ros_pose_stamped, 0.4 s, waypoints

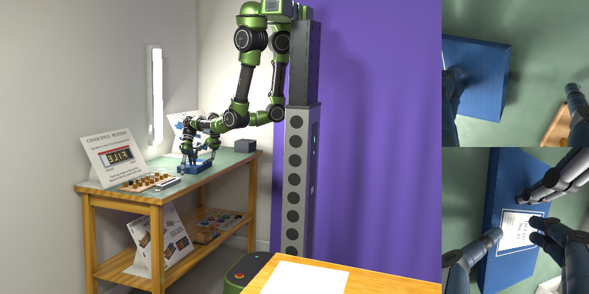R 454 -20 65, 53 21 -82, 76 31 57, 33, tips 0 -25 145, 12 25 147, -12 25 147. L 470 100 39, 3 -12 -99, -11 99 -13, 126, tips 0 75 146, 12 -74 146, -12 -74 147. Base. Camera -692 2249 618, 40 -90 -19, -91 -41 1
right_pose: {position: {x: 0.4543, y: -0.0198, z: 0.0647}, orientation: {x: 0.533, y: 0.791, z: 0.249, w: 0.168}}
right_gripper: {position: 0.0325}
right_thumb: {thumb_x: 0.0000, thumb_y: -0.0245, thumb_z: 0.1450}
right_index: {index_x: 0.0115, index_y: 0.0254, index_z: 0.1467}
right_middle: {middle_x: -0.0115, middle_y: 0.0249, middle_z: 0.1468}
left_pose: {position: {x: 0.4704, y: 0.1003, z: 0.0393}, orientation: {x: -0.054, y: 0.996, z: -0.063, w: 0.012}}
left_gripper: {position: 0.1261}
left_thumb: {thumb_x: 0.0000, thumb_y: 0.0750, thumb_z: 0.1456}
left_index: {index_x: 0.0115, index_y: -0.0741, index_z: 0.1462}
left_middle: {middle_x: -0.0115, middle_y: -0.0741, middle_z: 0.1465}
base: {forward: 0.0000, left: 0.0000, turn_left: 0.000}

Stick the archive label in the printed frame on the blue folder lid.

right_pose: {position: {x: 0.4651, y: -0.0198, z: 0.0623}, orientation: {x: 0.532, y: 0.791, z: 0.249, w: 0.168}}
right_gripper: {position: 0.0349}
right_thumb: {thumb_x: 0.0000, thumb_y: -0.0267, thumb_z: 0.1458}
right_index: {index_x: 0.0115, index_y: 0.0262, index_z: 0.1472}
right_middle: {middle_x: -0.0115, middle_y: 0.0250, middle_z: 0.1468}
left_pose: {position: {x: 0.4661, y: 0.1028, z: 0.0253}, orientation: {x: -0.055, y: 0.998, z: -0.025, w: 0.004}}
left_gripper: {position: 0.1167}
left_thumb: {thumb_x: 0.0000, thumb_y: 0.0743, thumb_z: 0.1455}
left_index: {index_x: 0.0115, index_y: -0.0579, index_z: 0.1517}
left_middle: {middle_x: -0.0115, middle_y: -0.0617, middle_z: 0.1507}
base: {forward: 0.0001, left: -0.0001, turn_left: 0.000}
